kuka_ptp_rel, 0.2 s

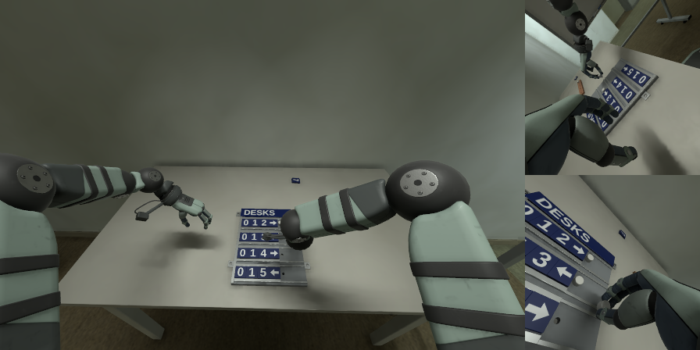R joints 120 6 46 110 60 18 28, 507 -97 66, 1 1 -100, 95 -31 1, 10, tips 13 28 105, 20 51 105, 5 51 106, -9 36 47. L joints 132 22 -4 86 -37 -49 -81, 510 228 137, 0 0 -100, -1 100 0, 48, tips 13 -9 105, 20 -69 106, 5 -69 105, -8 -34 55. Torso joints 676. Base. Camera 141 3 641, 78 2 -62, 3 -100 0

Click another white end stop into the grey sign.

R: PTP_REL {A1 -1.01, A2 -5.06, A3 2.02, A4 0.77, A5 2.86, A6 -0.39, A7 6.40}
R: GRIP(0.0)
L: PTP_REL {A1 -0.01, A2 -0.05, A3 0.04, A4 -0.01, A5 0.03, A6 0.01, A7 0.04}
L: GRIP(48.1)
